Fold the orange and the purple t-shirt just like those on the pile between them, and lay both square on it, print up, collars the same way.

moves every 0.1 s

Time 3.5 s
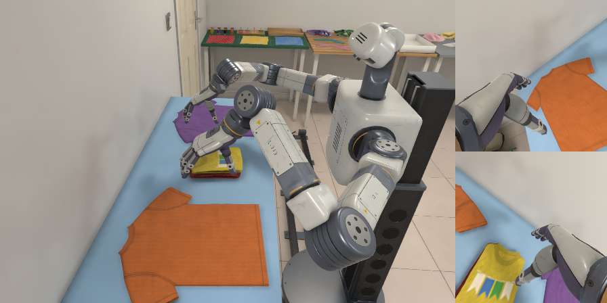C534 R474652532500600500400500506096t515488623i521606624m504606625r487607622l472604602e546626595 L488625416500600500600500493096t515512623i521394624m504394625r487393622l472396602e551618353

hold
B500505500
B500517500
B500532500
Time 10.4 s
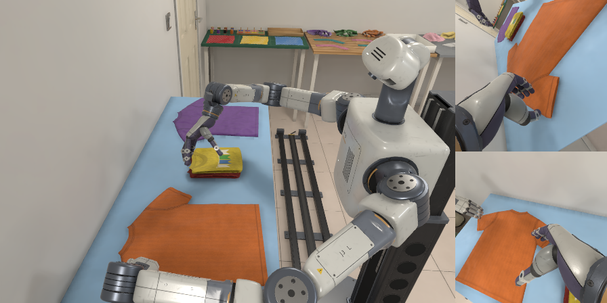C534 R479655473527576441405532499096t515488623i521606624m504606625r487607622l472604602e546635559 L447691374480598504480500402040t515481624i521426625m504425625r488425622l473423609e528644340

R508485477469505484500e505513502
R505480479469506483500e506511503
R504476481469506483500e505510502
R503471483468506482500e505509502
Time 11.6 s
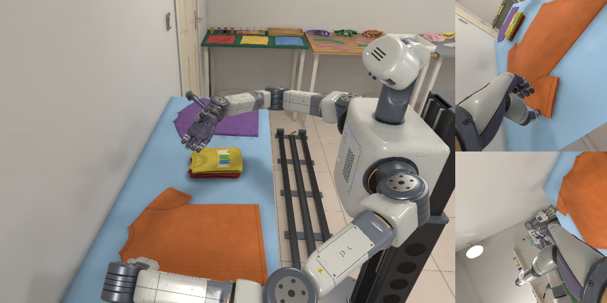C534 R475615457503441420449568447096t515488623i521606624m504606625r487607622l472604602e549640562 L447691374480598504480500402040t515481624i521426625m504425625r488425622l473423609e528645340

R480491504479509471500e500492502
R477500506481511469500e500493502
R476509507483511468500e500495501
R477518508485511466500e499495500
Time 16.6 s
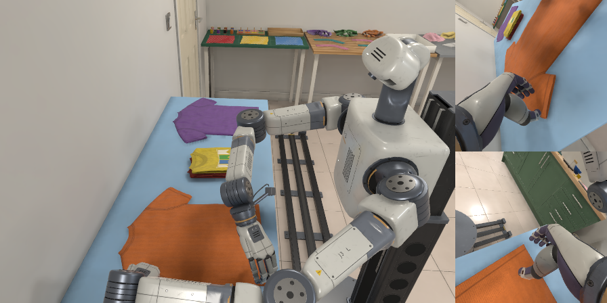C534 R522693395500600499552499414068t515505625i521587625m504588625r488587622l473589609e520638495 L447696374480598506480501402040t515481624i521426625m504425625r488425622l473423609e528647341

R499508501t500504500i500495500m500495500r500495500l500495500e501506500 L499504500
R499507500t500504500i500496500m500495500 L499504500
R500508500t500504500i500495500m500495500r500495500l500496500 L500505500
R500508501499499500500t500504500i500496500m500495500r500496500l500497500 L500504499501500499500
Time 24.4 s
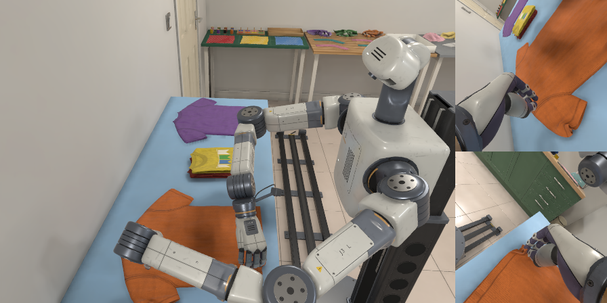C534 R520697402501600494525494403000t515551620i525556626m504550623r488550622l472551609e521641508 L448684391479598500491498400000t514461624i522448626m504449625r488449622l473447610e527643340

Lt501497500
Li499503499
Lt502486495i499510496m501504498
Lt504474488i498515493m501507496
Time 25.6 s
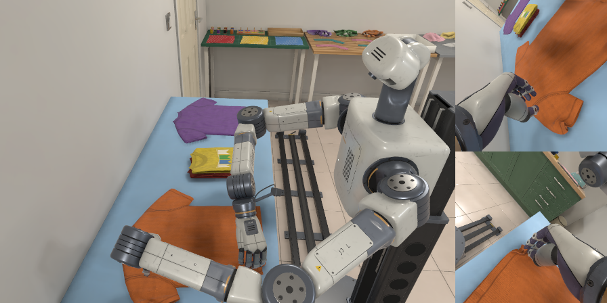C534 R520697402501600494525494403000t515552620i525556626m504551623r488549622l472551609e521641508 L447685388484599500494499400022t514472624i522434626m504436626r488436622l472434610e527643341

L500505494501498498500m500495500l501494500
L500505494501498497500t501505500i499495499m500494500r500494500l500494500
L499505494500498497500m500496500
L499506495500498497500t501505501i500495500m500495500r500495500l500495500
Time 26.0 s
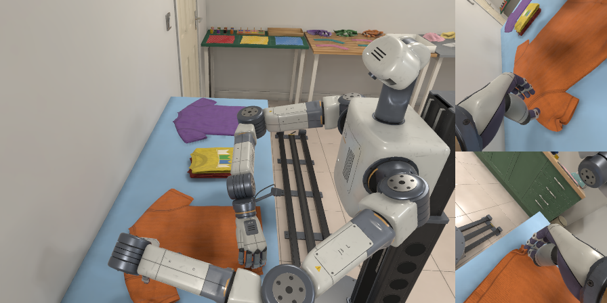C534 R520697402501600494525494403000t515552620i525556626m504551623r488549622l472551609e521641508 L447687386488599500497500400034t515478624i521428625m504428625r488428622l472426610e527644341

L500507495500497497500t500504500
L500507495500497497500t500505500i500495500m500495500r500495500l500495500
L500507495500498498500t500504500
L500508496500498498500t500505500i500495500m500495500r500495500l500495499
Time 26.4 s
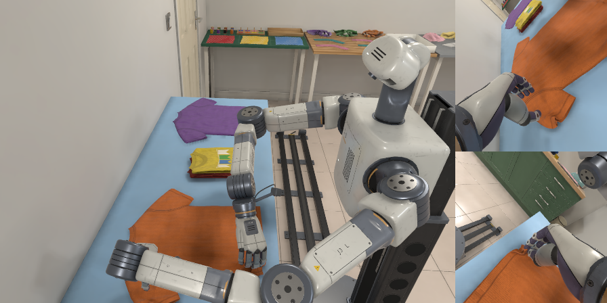C534 R520697402501600494525494403000t515552620i525556626m504551623r488549622l472551609e521641508 L447690384491600500500500400045t515483624i521423625m504423625r488422622l472421610e527644342

L500509496500497498500t500504500
L500509496500497498500t500505500i500495500m500495500r500495500l500495500
L500510496500497498500t500504500l500496500
L500511497500498498500t500505500i500496500m500495500r500495500l500496500
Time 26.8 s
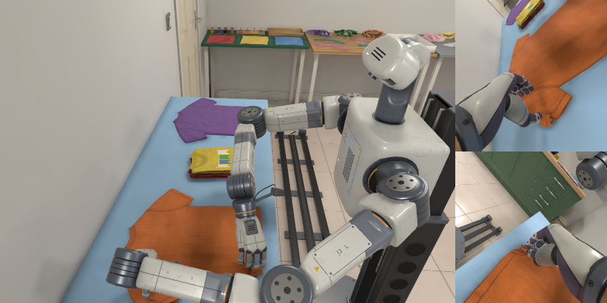C534 R520697402501600494525494403000t515552620i525556626m504551623r488549622l472551609e521641508 L448693382494600500504500400056t515488624i521418625m504418625r488417622l472415609e527646342

L499512497500498499500i500497500m500497500r500497500
L499511498500498499500
L500511498500498499500
L500509499
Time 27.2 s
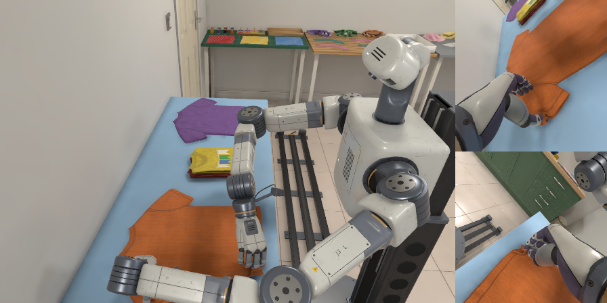C534 R520697402501600494525494403000t515552620i525556626m504551623r488549622l472551609e521641508 L448698381496600500507500400062t515492624i521415625m504415625r488414622l472412609e527648343

L500508499
L500506500
L500505500
L500504500
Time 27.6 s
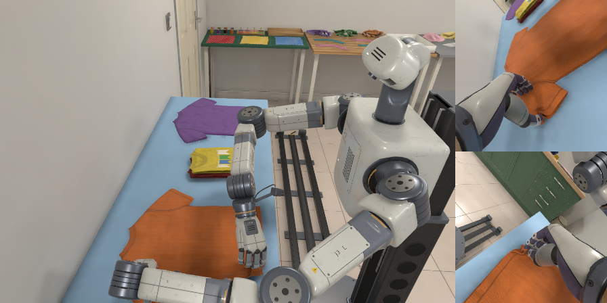C534 R520697402501600494525494403000t515552620i525556626m504551623r488549622l472551609e521641508 L448701381496600499507500400062t515492624i521415625m504415625r488414622l472412609e527649344

L500504500
L500503500
hold
hold
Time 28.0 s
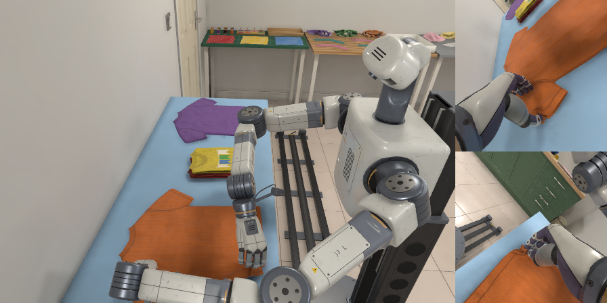C534 R520697402501600494525494403000t515552620i525556626m504551623r488549622l472551609e521641508 L448701381496600500507500400062t515492624i521415625m504415625r488414622l472412609e527649344

L500502501502500500500t500496500i500502500m500501500r500506500l500506500
L500502502503500500500t501490500i500505500m500502500
L500502503t501484499i500508500m500504500
L500502504t501481498i500509499m500506499r500503500l500502500
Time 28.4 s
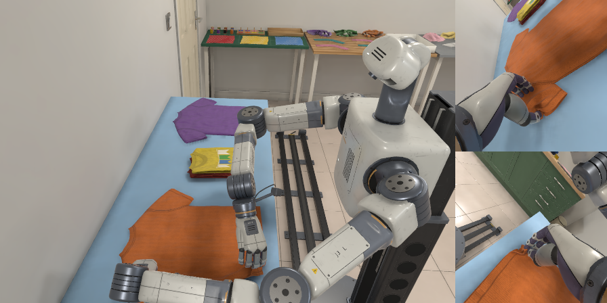C534 R520697402501600494525494403000t515552620i525556626m504551623r488549622l472551609e521641508 L447701382496600502507502400047t515481624i521421625m504418625r488420622l472419609e527650344

L500503504t501484497i500509499m500507499r500505500l500504500
L500502503t501490498i500508499m500507499r500507500l500507500
L500501502t500498500i500505500m500505500r500507500l500507500
L500501502t500502501i500502500r500505500l500505500
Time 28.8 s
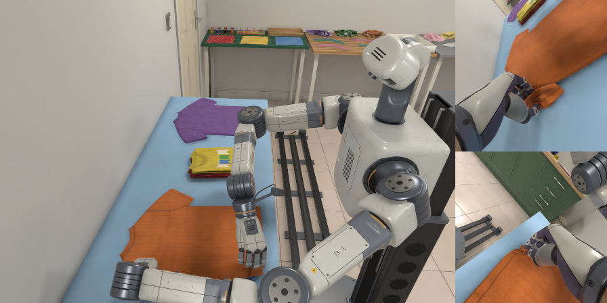C534 R520697402501600494525494403000t515552620i525556626m504551623r488549622l472551609e521641508 L447702383496600502507503400027t516470622i521429624m504425624r488427622l472425609e527650344

L499501502t500504502i500500501r500502500l500501500
L499501502t500506502i500498501m500501501r500499500l500499500
L499501502t499508502i500497501r500498500l500498500
L500502503t499505501i500500501m500502500r500500499l501500500
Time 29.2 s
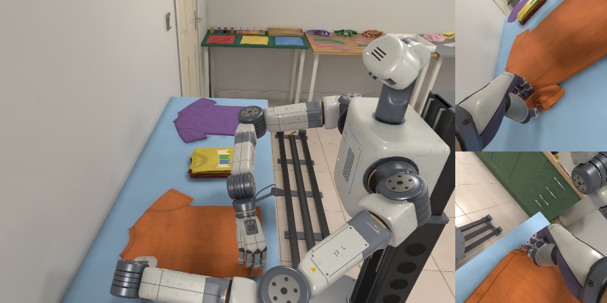C534 R520697402501600494525494403000t515552620i525556626m504551623r488549622l472551609e521641508 L447701384496600502507503400031t516474624i521429625m504427625r488428622l472426609e527650345

Lt499504501i500501500m500502500r500501500l500501500
L500502502t500500501i500503500m500504500r500503500l500503500
L499502502t500494499i500503499m500501500r500505500l500506500
L499503503t501486497i500507498m500502499r500505500
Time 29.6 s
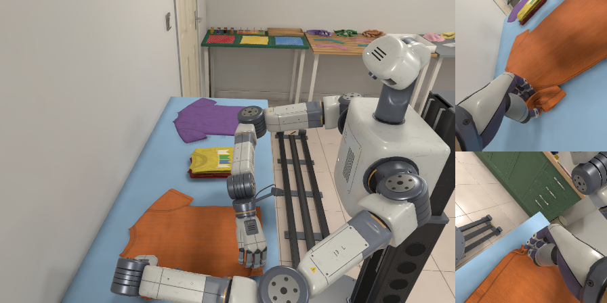C534 R520697402501600494525494403000t515552620i525556626m504551623r488549622l472551609e521641508 L447701385496600502507502400028t515474624i521432625m504430625r488432621l472430609e526650345

Lt502481495i500509498m500504499r500504500l500504500
L500502503
L500501503i500505500m500503500r500503500l500503500
Lt500496499i500504500m500503500r500503500l500503500
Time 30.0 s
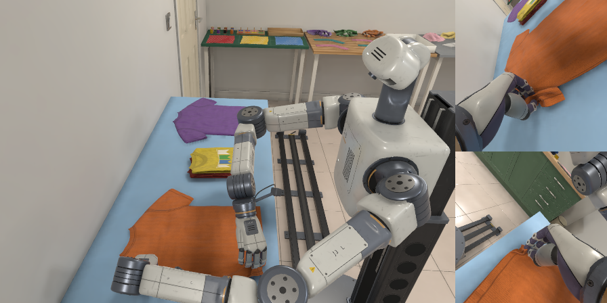C534 R520697402501600494525494403000t515552620i525556626m504551623r488549622l472551609e521641508 L447702386496600502507503400006t517458620i521439624m504434624r488435621l472433609e526650346

L500501502r500503500l500503500
L500501503t500495499i500504499m500503500r500503500l500503500
L500501503r500503500l500503500
L499501503t500494499i500504499m500502500
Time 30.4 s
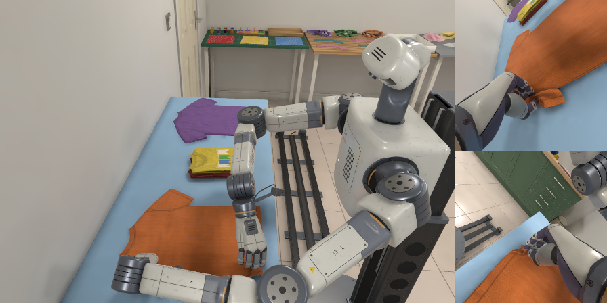C534 R520697402501600494525494403000t515552620i525556626m504551623r488549622l472551609e521641508 L447702387496600502507503400004t517458621i521441624m504438624r488440622l472438609e526650346

L499501503t500494498m500502500r500502500l500502500
Li500505499r500502500
L500501502t500493498i500506499m500502500l500502500
hold
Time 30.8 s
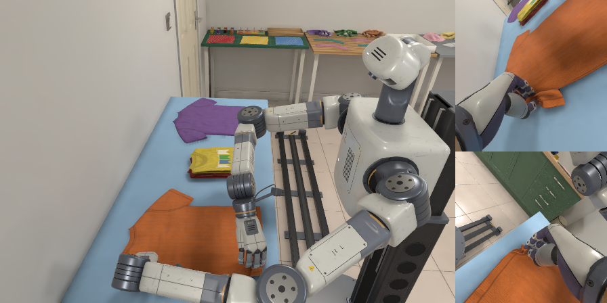C534 R520697402501600494525494403000t515552620i525556626m504551623r488549622l472551609e521641508 L447702388496600502507503400003t516458622i521441624m504439624r488442621l472440609e526650346

Lt500492497m500502499r500501500
Lt500491497i499507498m500503499r500502500l500502500
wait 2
Lr500501500
Lt500490496
hold
Rt503514492i495484493m500496498 L499500500
R500499500500501500500t503512494i495485494m500497499 L499496500499500500500
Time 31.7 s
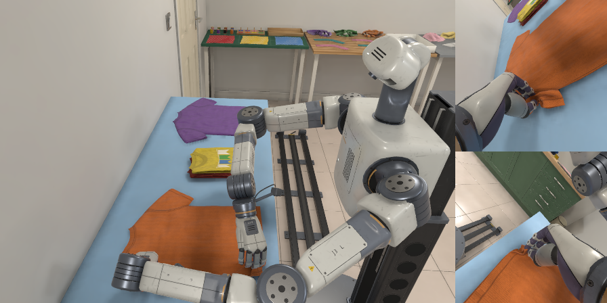C534 R520697402501600494525494403000t514552620i523557626m504551623r488549622l472551609e521641508 L447701388496600502507503400002t516458622i521441625m504440624r488444622l472442609e526650346

R500498501t503510495i496486495m500498499 L500493502i500508497m500503499
R500497501500502500500t503508496 L500490503498501500500l500501500e498491498
R500498501500502500500i499487495 L500489504r500501500
R500498501500502500500t503507497 L500488505498501500500
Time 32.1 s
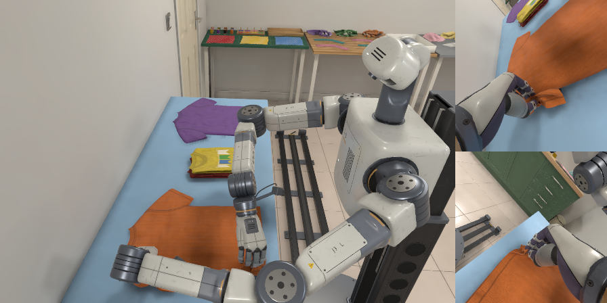C534 R520696403501600494522494403000t514551620i522556626m504551623r488549622l472551609e521640509 L447697390496600500506500400001t516458622i521441625m504441624r488445622l472443609e525648346

R500499501500503500500i499488495 L500489507
R500499501499503500500m501498500 L500488510498501500500
R500499502499504500500t503506498i498489496 L500488512498501500500
R500499502500504499500 L500489514498501500500
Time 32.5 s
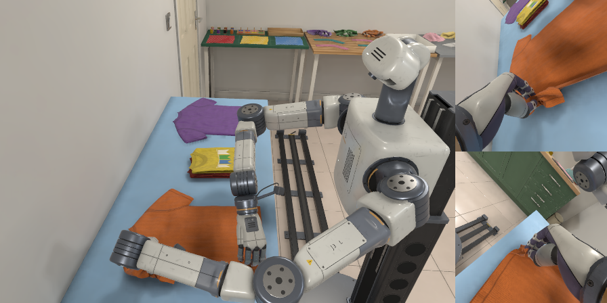C534 R520695403501600493517493402000t514551621i523556626m504551624r488549622l472551609e521640510 L447693394496600497505497400001t516458622i521441625m504441624r488445622l472443609e524646347

R500499502500504499500l500499500 L500490516498501499500
R500500502500504500500i497488496r500499500 L500491517498502500500
R500500502499505500500 L500493518497502500500
R501500502499505500500t503507497 L501495519
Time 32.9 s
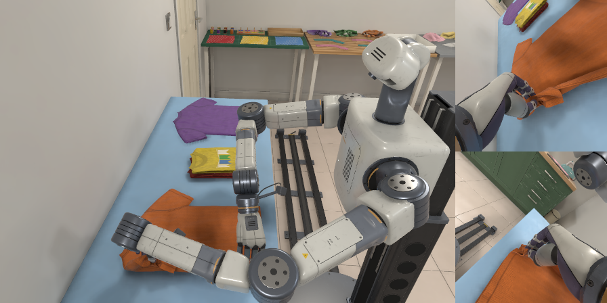C534 R520695404501600493511493401000t514550621i521556626m504551624r488548622l472550609e521639512 L447689401497600494503494400001t516458622i521441625m504441624r488445622l472443609e522644350

R501500503499506500500l500499500 L500496520498501500500
R500501504499507500500i499488495r500499500 L500498520498501500500
R500501505499508500500 L500500519497501500500
R501501505499509500500e501497508 L500502519497501500500
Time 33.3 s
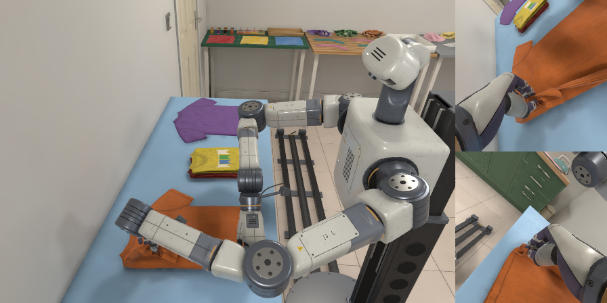C534 R520695405500600492502492400000t514550621i522556626m504551624r488548622l472549609e521639515 L447689408497600491501491400001t516458622i521441625m504441624r488445622l472443609e519643355

R501500504499508500500e501497506 L500502515498501500500
R500500502e501499505
Re500500501
Rt502507497
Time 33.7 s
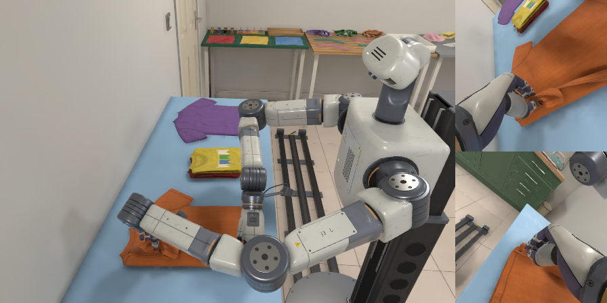C534 R520695406500600491495491401000t514550621i522557626m504551624r488547622l472549609e522638516 L447689412496599489501489401001t516458622i521441625m504441624r488445622l472443609e518643358

hold
hold
L501500501
R500501502501503500500 L500502503501500500500
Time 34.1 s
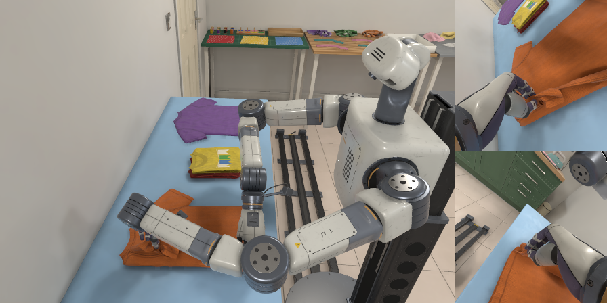C534 R520695406500600491495491401000t514550621i522557626m504551624r488547622l472549609e521638516 L448689412496599489501489401001t516458622i521441625m504441624r488445622l472443609e518643358

R500502503501505500500 L500504505501501500500
R501502504502507500500 L500505506502501500500
R501502504502507500500 L501505507502501500500
R501501504502506500500 L500505506502501500500
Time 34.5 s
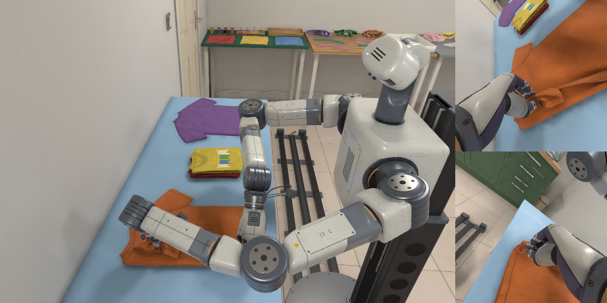C534 R520696408499600493485493401000t514550621i522557626m504551624r488547622l472549609e522638517 L448691414496600492499492400001t516458622i521441625m504441624r488445622l472443609e518644359

R500502504503506499500 L500505506503501500500
R500502503503505499500 L500506505503500500500
R500503502503505500500 L500507504503500500500
R501503502503505500500 L500508503504500500500
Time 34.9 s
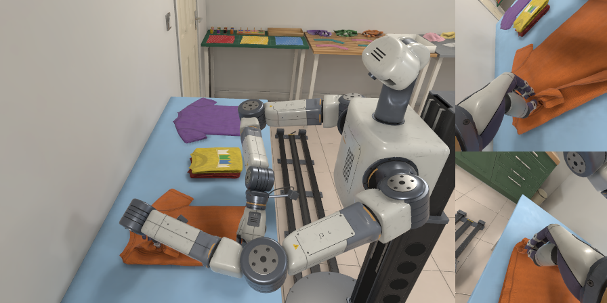C534 R520697410499600497478497403000t515550621i522557626m504551624r488547622l472549609e522638517 L448694416496600496499496400001t516458622i521441625m504441624r488445622l472443609e519646360

R500503502503505499500 L500508503504500500500
R500503502503504499500 L500508503504500500500
R499504502504504499500 L500509504505500500500
R500505502504504499500 L500510503506500500500e502505499
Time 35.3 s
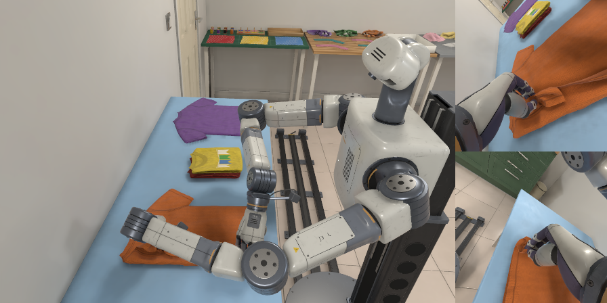C534 R520699411501600502472502404000t515550621i522557627m504551624r488547622l472549609e521638515 L448698418497600503499503400001t516458622i521441625m504441624r488445622l472443609e519649360

R499504501504503499500 L500509502505500500500
R500503501 L500506500503500500500
R500501500501501500500 L500502500502500500500
L500500500
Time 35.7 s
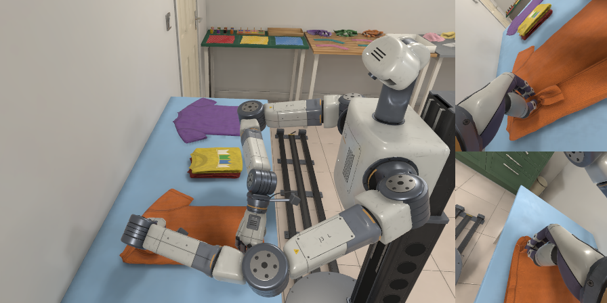C534 R520700411502600505469505405000t515550621i522557627m504551624r488547622l472549609e521638514 L448699419497600507499507400001t516457622i521441625m504441624r488445622l472443609e520651360

hold
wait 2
R501500501501499499500t502505498i498488496m500499499r500501500l500501500 L500500502501500500500t500492498i500507498m500502500r500499500l500499500
R501500503503498499500t501497501i498493497m500503500r499506500l500505500 L500499503503500500500t499500500i500503499m500499500r500496500l500496500
R500499503504498499500t501485503i499502498m500508500r500508499l499513501 L500499504504500500500t499510502i500497500m500496501r500492500l500493500
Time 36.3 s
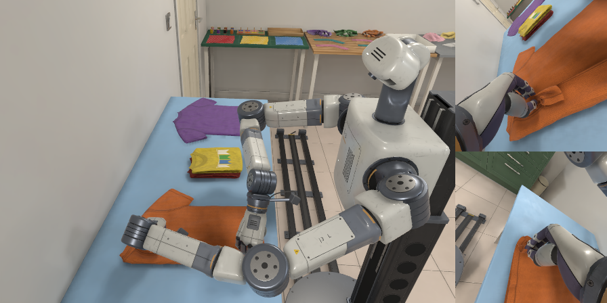C534 R521700411502600507471507405000t514550621i522558627m504552624r488549622l472551609e521638513 L448699419497600509499509400002t516458622i521441625m504441625r488444621l472442609e520651360

R500499503505498499500t501484504i499502499m500508502r500510500l500510500 L500499504504500500500t499514502i500495500m500494501r500491500l501492500
R500499503505498499500t501478503i499506499m500509501r500511500l500509500 L500499504504500500500t499514502i500492501m500494501r500493500l501493500
R501500503504498499500t500488501m500508501r500509501l501506499 L500499504504500500500m500495500r500495500l500494500
R501499502504498498500i500506500m500507500r500507500l501507500e498491495 L501499504504500500500i500496500r500496500l500496500
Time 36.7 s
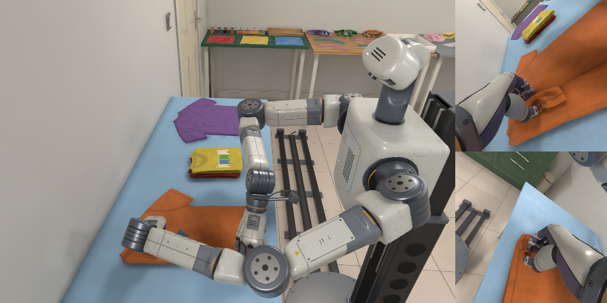C534 R521699413504599513473514405019t515529624i521563625m504562625r487562621l472564609e520635512 L448699421497599515499515401024t515473625i521434626m504434625r488434621l473432609e520652360

R501499502504498499500t500497500i500504500m500506500r500506500l500506500 L501499504504500500500t500503500i500497500m500497500r500496500l500496500
R500499502504498499500m500503500l500504500 L500499504504500500500
R500500503504498499500r500502500 L500499503504500500500
R500500502503499499500
